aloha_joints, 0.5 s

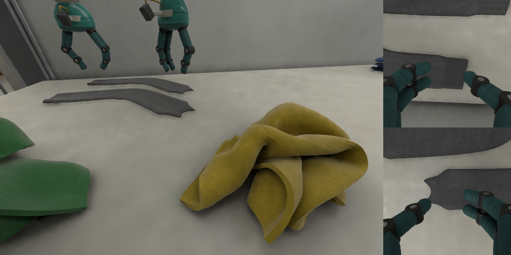R joints 117 19 -72 46 87 -92 4, 618 44 871, 3 -1 -100, 67 74 1, 43, tips 0 -30 146, 12 30 147, -12 29 147. L joints 102 60 -65 60 -96 88 127, 675 321 871, 12 2 -99, -24 97 0, 43, tips 0 31 146, 12 -29 147, -12 -30 147. Torso joints 386. Base. Head 0 32. Camera 186 0 932, 85 0 -53, 0 -100 0
[1.789, 1.041, -1.133, 1.046, -1.675, 1.531, 2.218, 0.34, 0.000, 0.031, 0.146, 0.012, -0.029, 0.147, -0.012, -0.030, 0.147, 2.047, 0.327, -1.256, 0.795, 1.515, -1.597, 0.065, 0.34, 0.000, -0.030, 0.146, 0.012, 0.030, 0.147, -0.012, 0.029, 0.147, 0.386, 0.000, 0.000, 0.000, -0.001, 0.560]

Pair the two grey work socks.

[1.812, 0.881, -1.156, 0.711, -1.674, 1.526, 2.041, 0.34, 0.000, 0.031, 0.146, 0.012, -0.030, 0.147, -0.012, -0.030, 0.147, 2.037, 0.225, -1.260, 0.598, 1.503, -1.572, -0.035, 0.34, 0.000, -0.031, 0.146, 0.012, 0.029, 0.147, -0.012, 0.030, 0.147, 0.387, 0.000, 0.000, 0.000, -0.001, 0.560]
